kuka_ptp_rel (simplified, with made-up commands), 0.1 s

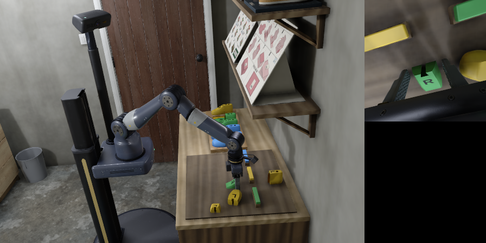R joints 27 63 54 0 63 -26, 592 -276 21, 0 0 -100, -2 -100 0, 62. Torso joints 498. Base. Camera 438 -1531 1005, -5 89 -45, 99 0 -10

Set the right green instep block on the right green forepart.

GRIP(22.2)
